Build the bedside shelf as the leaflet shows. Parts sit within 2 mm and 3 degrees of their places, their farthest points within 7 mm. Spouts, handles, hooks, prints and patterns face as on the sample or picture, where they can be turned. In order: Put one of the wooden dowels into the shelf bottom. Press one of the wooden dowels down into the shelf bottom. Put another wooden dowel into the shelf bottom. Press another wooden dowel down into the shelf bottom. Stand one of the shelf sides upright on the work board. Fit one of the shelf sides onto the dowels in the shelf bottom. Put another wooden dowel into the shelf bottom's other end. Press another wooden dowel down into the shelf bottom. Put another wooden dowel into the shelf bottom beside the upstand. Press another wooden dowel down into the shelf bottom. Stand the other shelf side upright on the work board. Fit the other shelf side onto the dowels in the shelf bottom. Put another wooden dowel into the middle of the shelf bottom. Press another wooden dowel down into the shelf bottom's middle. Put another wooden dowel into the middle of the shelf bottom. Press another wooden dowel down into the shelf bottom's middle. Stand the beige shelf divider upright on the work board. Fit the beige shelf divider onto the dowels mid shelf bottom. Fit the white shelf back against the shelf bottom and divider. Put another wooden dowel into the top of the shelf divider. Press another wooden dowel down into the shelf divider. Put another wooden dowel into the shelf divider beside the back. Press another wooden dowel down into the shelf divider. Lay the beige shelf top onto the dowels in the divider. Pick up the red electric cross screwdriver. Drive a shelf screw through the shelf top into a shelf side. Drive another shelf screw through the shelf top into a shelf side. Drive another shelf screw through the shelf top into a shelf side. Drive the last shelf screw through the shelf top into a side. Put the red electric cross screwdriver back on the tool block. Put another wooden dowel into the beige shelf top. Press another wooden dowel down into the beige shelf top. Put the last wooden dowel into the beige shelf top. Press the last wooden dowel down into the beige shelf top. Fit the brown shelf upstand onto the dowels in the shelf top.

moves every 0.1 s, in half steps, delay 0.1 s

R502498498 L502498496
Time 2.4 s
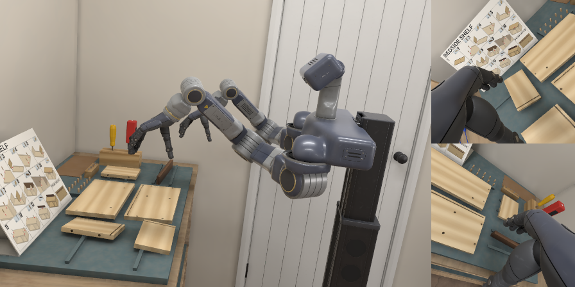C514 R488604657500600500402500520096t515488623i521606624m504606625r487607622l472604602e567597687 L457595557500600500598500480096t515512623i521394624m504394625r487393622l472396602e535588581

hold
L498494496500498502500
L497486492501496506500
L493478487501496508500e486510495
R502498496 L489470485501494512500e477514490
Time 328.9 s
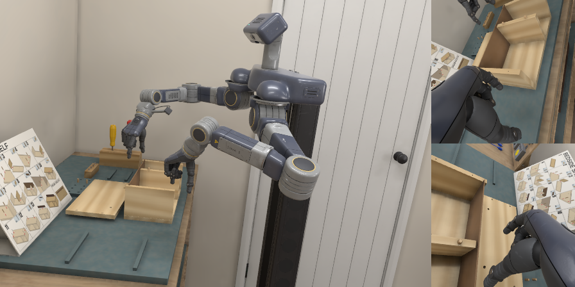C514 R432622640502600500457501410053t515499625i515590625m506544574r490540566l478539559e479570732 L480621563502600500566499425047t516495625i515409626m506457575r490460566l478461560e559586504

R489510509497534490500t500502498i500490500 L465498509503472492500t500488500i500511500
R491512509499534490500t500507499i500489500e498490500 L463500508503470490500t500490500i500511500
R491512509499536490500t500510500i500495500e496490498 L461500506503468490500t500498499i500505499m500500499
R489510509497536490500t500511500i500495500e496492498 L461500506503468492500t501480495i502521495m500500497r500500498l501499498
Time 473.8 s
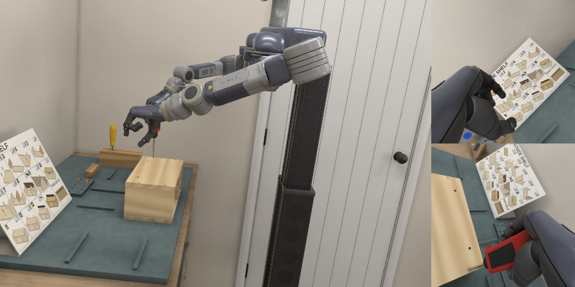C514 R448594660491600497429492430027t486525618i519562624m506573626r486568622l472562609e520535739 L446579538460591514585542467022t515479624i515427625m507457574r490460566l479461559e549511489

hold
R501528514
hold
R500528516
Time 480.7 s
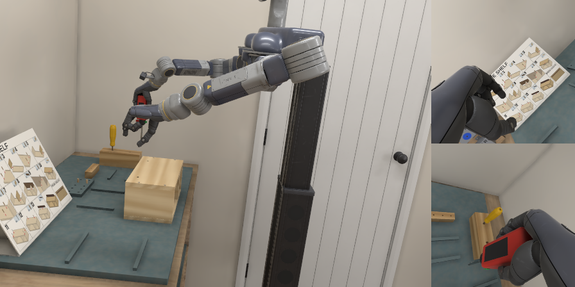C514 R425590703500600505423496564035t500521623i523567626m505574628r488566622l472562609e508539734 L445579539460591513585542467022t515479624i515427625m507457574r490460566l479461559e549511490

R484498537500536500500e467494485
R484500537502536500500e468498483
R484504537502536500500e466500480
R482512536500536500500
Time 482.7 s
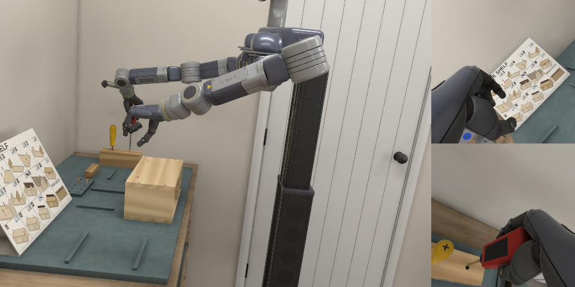C514 R408608736506600502524497597035t500521623i523567626m505574628r488566622l472562609e477545707 L445579539460591513585542467022t515479624i515427625m507457574r490460566l479461559e550511490

hold
hold
hold
R504494498
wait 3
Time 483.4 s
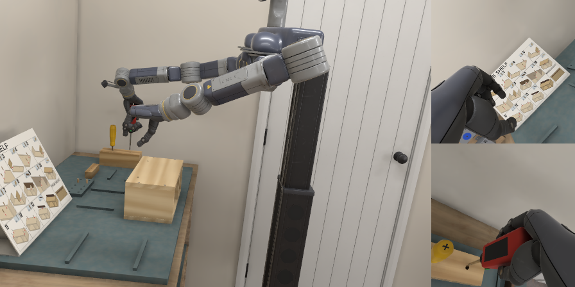C514 R408608736506600502524497597035t500521623i523567626m505574628r488566622l472562609e478545707 L445579539460591513585542467022t515479624i515427625m507457574r490460566l479461559e550511490

R504496496
R507494491500500502500
R507492489
R507494491500500502500
hold
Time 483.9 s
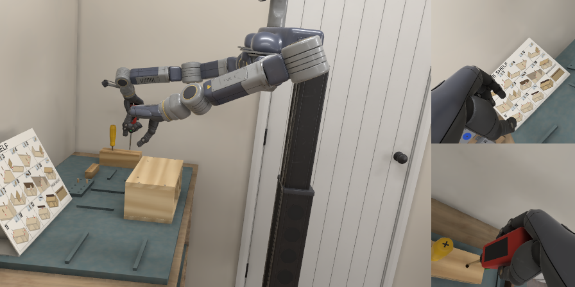C514 R409608734505600502524497597035t500521623i523567626m505574628r488566622l472562609e478545709 L445579539460591513585542467022t515479624i515427625m507457574r490460566l479461559e550511490

R504496498
hold
hold
R504500498
R504504498
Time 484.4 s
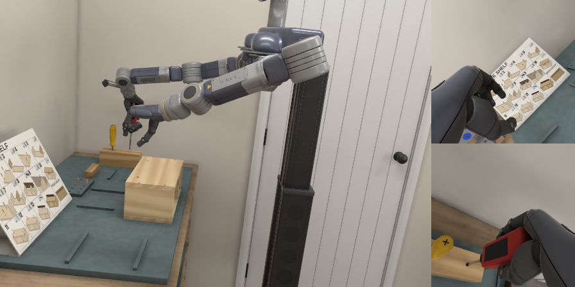C514 R409608734504600502523497597035t500521623i523567626m505574628r488566622l472562609e479545709 L445579539460591513585542467022t515479624i515427625m507457574r490460566l479461559e550511490

R504512500
R504518500502500500500
R504518498
R502512498
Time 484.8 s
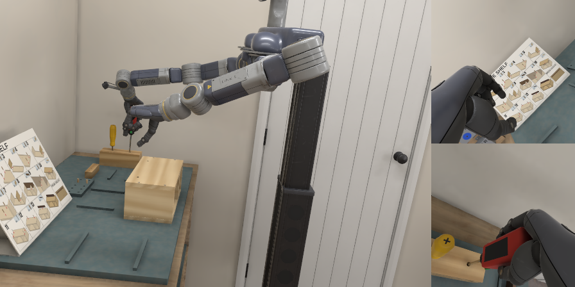C514 R409611734504600502523497597035t500521623i523567626m505574628r488566622l472562609e479546708 L445579539460591513585542467022t515479624i515427625m507457574r490460566l479461559e550511490

R502504500
hold
hold
R504508498
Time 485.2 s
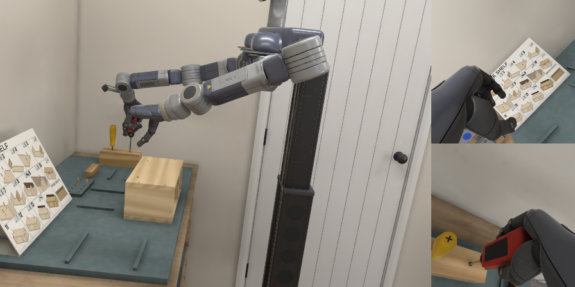C514 R409613734504600503523496597035t500521623i523567626m505574628r488566622l472562609e478547707 L445579539460591513585542467022t515479624i515427625m507457574r490460566l479461559e550511490

R504520498
R504534500
R502542500
R502538498
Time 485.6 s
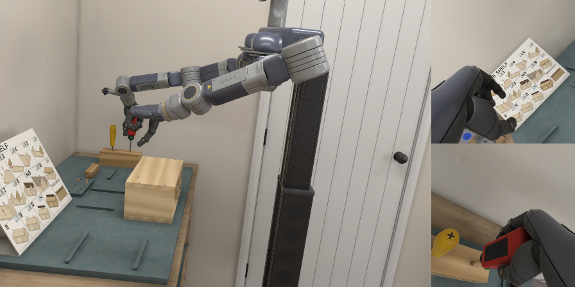C514 R409618734504600503524496597035t500521623i523567626m505574628r488566622l472562609e478550705 L445579539460591513585542467022t515479624i515427625m507457574r490460566l479461559e550511490

R504528498
R504518500
R504510500
R504502498
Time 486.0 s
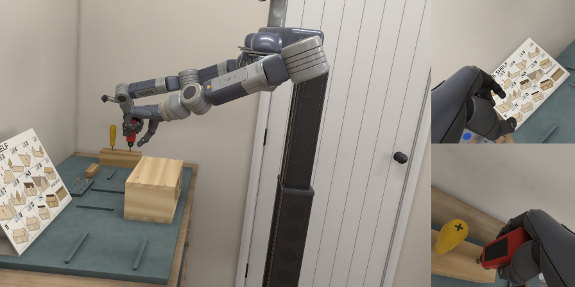C514 R409625734504600503524496597035t500521623i523567626m505574628r488566622l472562609e477553701 L445579539460591513585542467022t515479624i515427625m507457574r490460566l479461559e550511490

hold
R504496500
hold
R502498500t505515498i499490497m500492498
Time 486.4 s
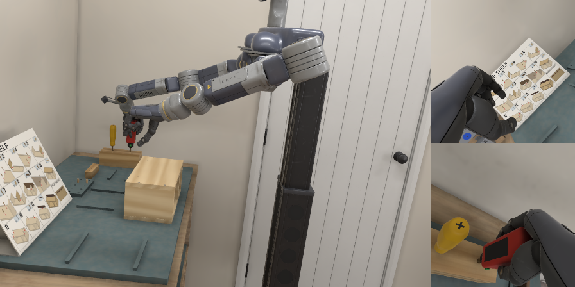C514 R409626734504600503523496597035t500521623i523567626m505574628r488566622l472562609e477553701 L445579539460591513585542467022t515479624i515427625m507457574r490460566l479461559e550511490

Rt502505499i500497499m500497499
R504496498t500499500i500501500m500501500r500501500l500501500
Rt500498500i500502500m500502500r500502500l500503500
Rt500497500i500503500m500503500r500504500l500504500
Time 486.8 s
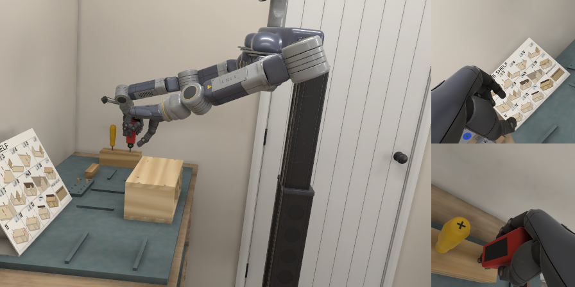C514 R409626733504600503523496597038t500519622i523569626m505575628r487567622l472563609e476553700 L445579539460591513585542467022t515479624i515427625m507457574r490460566l479461559e550511490

Rt500496500i500504500m500504500r500505500l500505500
Rt507490501i499514499m499509498r501510500l499516500
Rt511487501i499517499m499511498r500516500l500523500
Rt512491501i498513499m499508498r500515500l500519500
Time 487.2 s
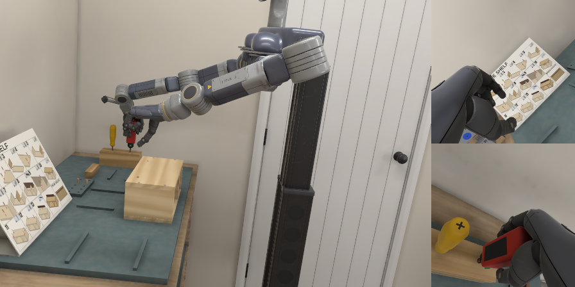C514 R409626733504600503523496597052t503512623i523578626m505582627r488575622l471574610e476553701 L445579539460591514585542467022t515479624i515427625m507457574r490460566l479461559e550511490

Rt508496501l501510499
hold
Rt503500500
Rt502500500m500499500
hold
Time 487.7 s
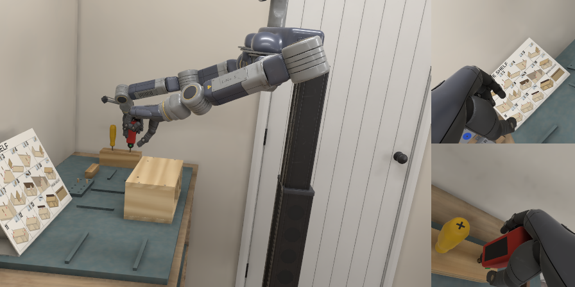C514 R409626733504600503524496597066t515506624i521587625m504588625r488588622l472590609e476553701 L445579539460591514585542467022t515479624i515427625m507457574r490460566l479461559e550511490

hold
R504498500
R504494500
R504486500
R504474500
R502456500
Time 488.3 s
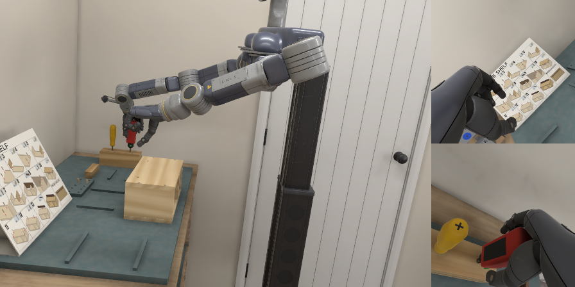C514 R409625733504600503524496597066t515506624i521587625m504587626r488588622l472590609e477553702 L445579539460591514585542467022t515479624i515427625m507457574r490460566l479461559e550511490

R504440500e505468527
R504428500e507462529
R504424500
R502434500
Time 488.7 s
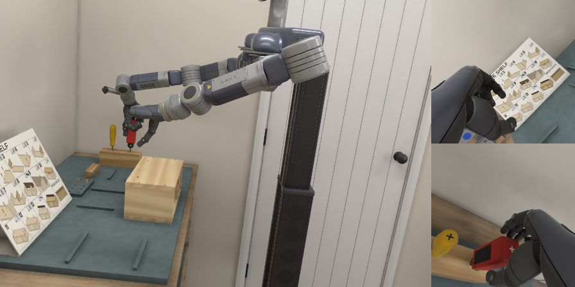C514 R409613733504600503523496597066t515506624i521587625m504587626r488588622l472590609e479547708 L445579539460591514585542467022t515479624i515427625m507457574r490460566l479461559e550511490

R502452500
R502476500
hold
hold
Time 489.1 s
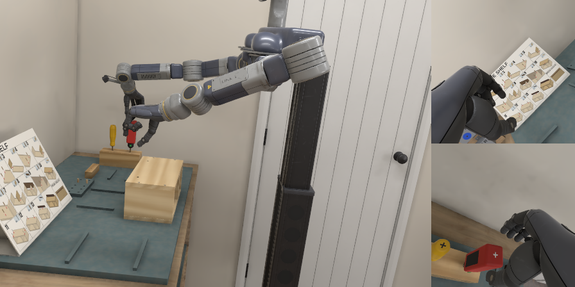C514 R409602733504600503523496597066t515506624i521587625m504587626r488588622l472590609e479543710 L445579539460591514585542467022t515479624i515427625m507457574r490460566l479461559e550511490

R504498500
hold
B499498503
B498492513
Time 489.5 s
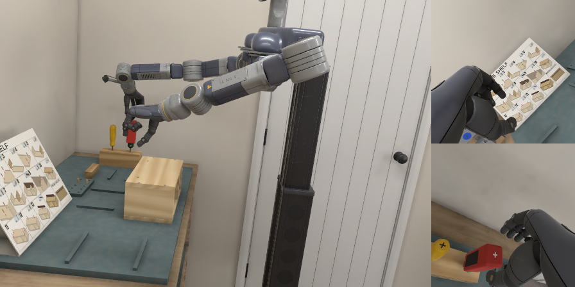C514 R409602733504600503523496597066t515506624i521587625m504587626r488588622l472590609e479543710 L445579539460591513585542467022t515479624i515427625m507457574r490460566l479461559e550511490

B496483528
B494474542
B492467554
B492462563
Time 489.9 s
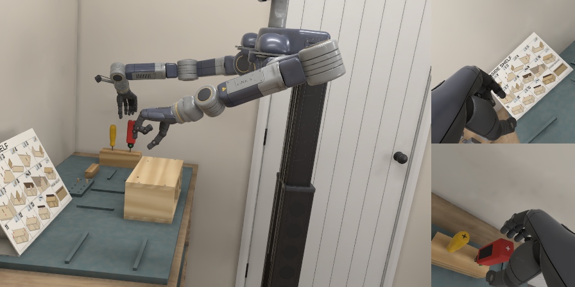C514 R400602726504600503514496599066t515506624i521587625m504587626r488588622l472590609e474543711 L455580536459591510587542476022t515479624i515427625m507457574r490460566l479461559e561511496

B491458569
B491456571
B491457571
B492459568
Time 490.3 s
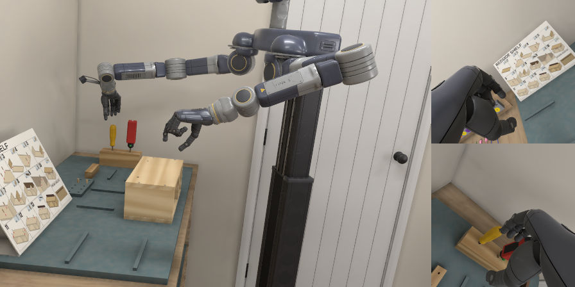C514 R384602711503600504493496600066t515506624i521587625m504587626r488588622l472590609e459543710 L477579536458591501591542494022t515479624i515427625m507457574r490460566l479461559e588511517

B492463562
B493468553
B495476541
B496484527
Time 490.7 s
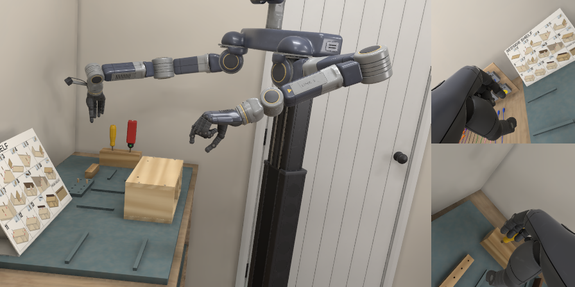C514 R373602694503600504475496597066t515506624i521587625m504587626r488588622l472590609e446543706 L495579539459591493590542510022t515479624i515427625m507457574r490460566l479461559e609511541

B498493512
hold
hold
hold
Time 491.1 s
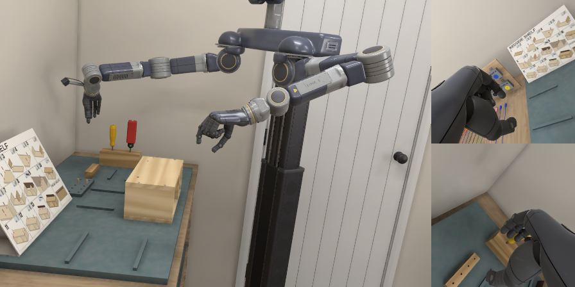C514 R371602690502600504472496596066t515506624i521587625m504587626r488588622l472590609e443543705 L499579539459591492590542513022t515479624i515427625m507457574r490460566l479461559e614511548

hold
hold
hold
hold
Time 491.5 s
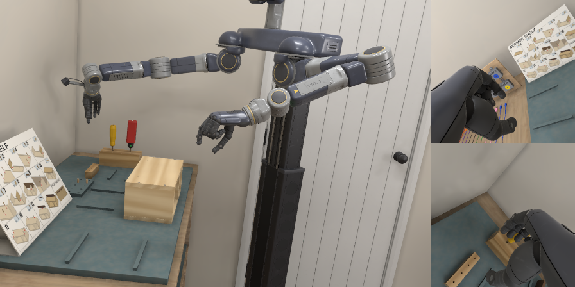C514 R371602690502600505472496596066t515506624i521587625m504587626r488588622l472590609e443543705 L499579539459591492590542513022t515479624i515427625m507457574r490460566l479461559e614511548

hold
hold
hold
Rt500497501i500504501m500502500r500496499
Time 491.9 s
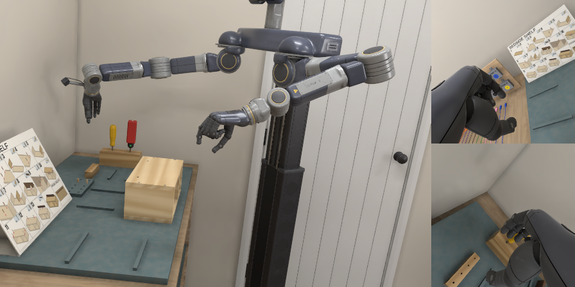C514 R371602690502600504472496596066t515506624i521587625m504587626r488588622l472590609e443543705 L499579539459591492590542514022t515479624i515427625m507457574r490460566l479461559e614511548

Rt500491501i501511501m500508501r500480492l502486502
Rt500485499i502514500m501514500r501458473l505462493
Rt500486498i502513498m502516499r502460455l507451469
Ri502508498r501474457l505466449
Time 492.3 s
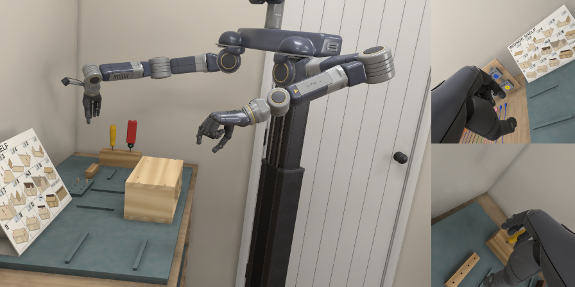C514 R371602690502600504472496596089t515495624i522600626m505598626r489555605l476561610e443543705 L499579539459591492590542514022t515479624i515427625m507457574r490460566l479461559e614511548

Rt500495499i501504499r500492472l501488460
Rm500502500r501499492l500501479
Rr501500498l501500496
Rr501500498l501500498
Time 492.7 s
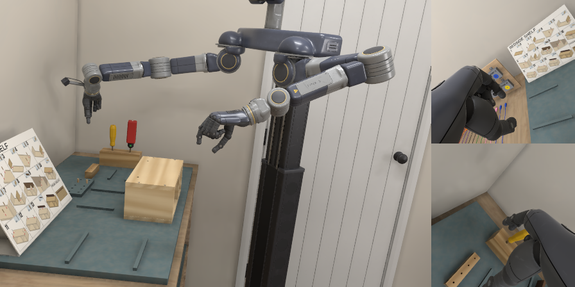C514 R371602690502600505472496596096t515487623i524606624m506606625r490540569l479538562e443543705 L499579539459591492590542514022t515479624i515427625m507457574r490460566l479461559e614511548

Rt500507501i500493501m500492500r500500496l500501498
R504502500500496500500t500512501i500488501m500488500
R504508496500488500500t500513501i500487500m500488500l500501499
R507514491500480500500t500511501i500488500m500488500 L502500502
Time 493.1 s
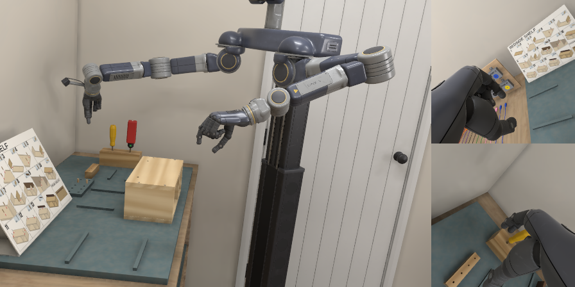C514 R371603690502600505470496595087t514495624i524596625m506597625r490540566l479539559e443543705 L499579539459591492590542514022t515479624i515427625m507457574r490460566l479461559e614511548

R507520487498474500500i500488500m500488500
R508524483498470500500t500504498i500487500m500488500 L502502502
R508526483500466500500t500509499i500488500m500488500
R508528481498464500500t500511500i500488500m500488500 L502502500
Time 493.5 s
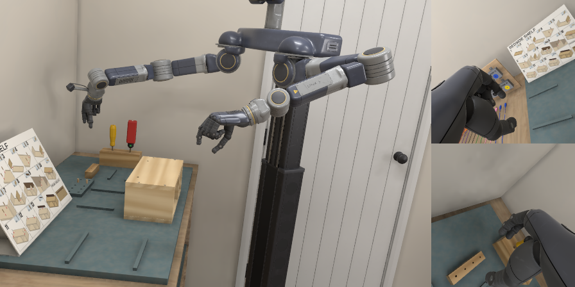C514 R372608686502600505451497587062t515505624i524581625m506583625r490540566l479539559e445546710 L499580539459591492590542513022t515479624i515427625m507457574r490460566l479461559e614511548

R508528481498464500500t500512500i500488500m500488500 L502502500
R510528481498464500500t500511500i500489500m500488500e510512523 L502504502
R510528479498462500500t500510500i500495500m500495500e508508521 L502504502
R508528479498462500500t500510500i500496500m500495500e508508519 L502504500
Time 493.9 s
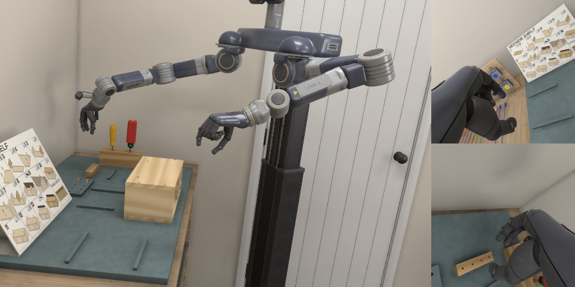C514 R374614682501600504429498570033t515519624i524567625m506568625r490540566l479539559e447549716 L499581539459591492590542513022t515479624i515427625m507457574r490460566l479461559e614512548

R508528481500464500500t500502500m500498500
R508528481500464500500t502516496i499489498m500489497r500501498l500500499 L500502500
R508528481498464500500t500505500i500499500m500499500r500501500l500500501 L500504500502500500500
R508528479498464500500t501515496i499494498m500494497r500500499l500500499
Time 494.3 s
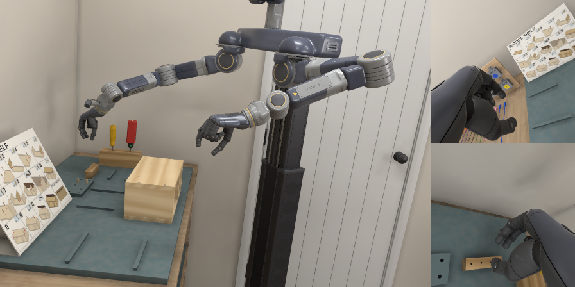C514 R375620677500600504412498548015t516530623i523560625m506561624r490540565l479539559e449551720 L499582539459591492590542514022t515479624i515427625m507457574r490460566l479461559e614514548

R508526481498464500500t499497502i501505501m500504502r500500501l500500501 L502502502
R508526481498464500500m500503501 L502502502
R508528481498464500500e507506511 L502504500
R508528481498464500500e505504509 L500504500
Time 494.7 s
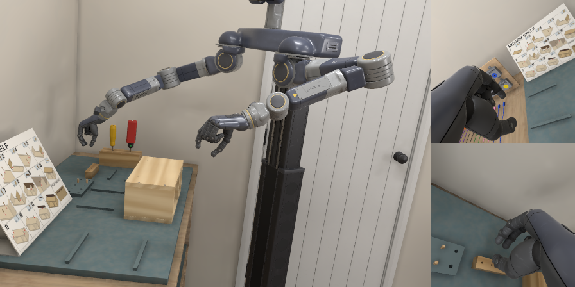C514 R376627672500600503402499522017t515531624i524563625m506563625r490540566l478539560e452554723 L499583539459591493590542514022t515479624i515427625m507457574r490460566l479461559e614514547

R508526481498464500500e505506507 L500504502
R508528481498464500500e506508505 L500502502500502502500
R508528481500464500500e504508500 L502502500
R510528481500464500500e502506498 L502502500500500500500
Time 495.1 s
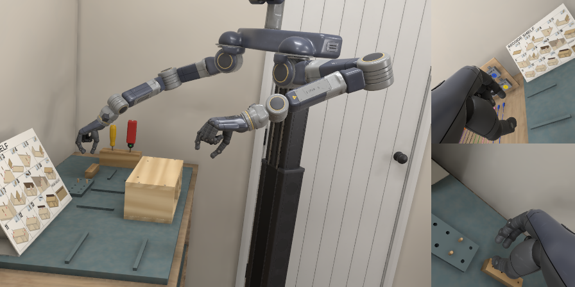C514 R378633667500600502400500494019t515530625i524564625m506564625r490540566l478539560e453556725 L498583539458591493590542513022t515479624i515427625m507457574r490460566l479461559e614515547

R508528479498462500500 L502504502
R508528481498462500500 L502504502
R508528481498464500500 L502504500
R508528481498464498500
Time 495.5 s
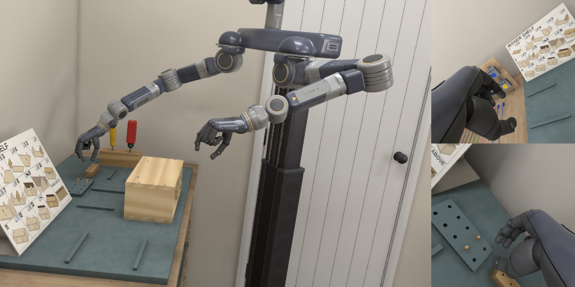C514 R379640663499600502406500467019t515530625i524564625m506564625r490540566l478539560e453557725 L498584539458591493590542513022t515479624i515427625m507457574r490460566l479461559e614516547

R508528481498464498500 L500502502
R508526479500464500500 L500504502
R508526479500464502500
R508528483498464500500 L502502500502500500500
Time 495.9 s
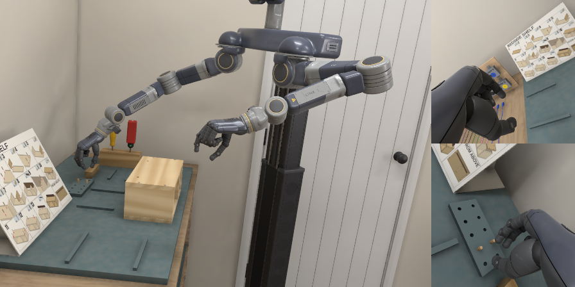C514 R381646658500600501418501443019t515530625i524564625m506564625r490540566l478539560e453559721 L498585539458591493590542513022t515479624i515427625m507457574r490460566l479461559e613518546

R508530485498468500500 L502502500
R507528487500474500500
R507524491500482502500 L502500502
R504516496
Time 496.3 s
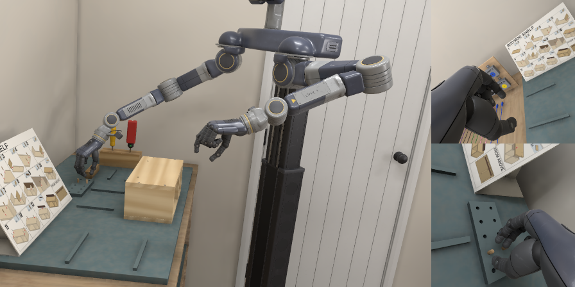C514 R382652654501600500432501427019t515530625i524564625m506564625r490540566l478539560e455566715 L498586538458591494590542514022t515479624i515427625m507457574r490460566l479461559e613518546

R504510500
R502504502500498500500
R502500502
hold
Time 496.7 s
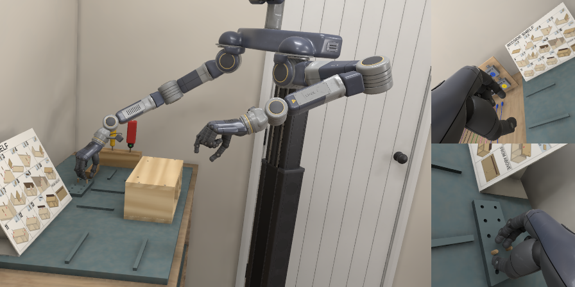C514 R382655654500600500434500425019t515530625i524564625m506564625r490540566l478539560e456569712 L498586538458591494590542514022t515479624i515427625m507457574r490460566l479461559e613518546

hold
R502508502500502500500t500507500i500495500m500495500
R502518502
R504520502i500495500m500495500
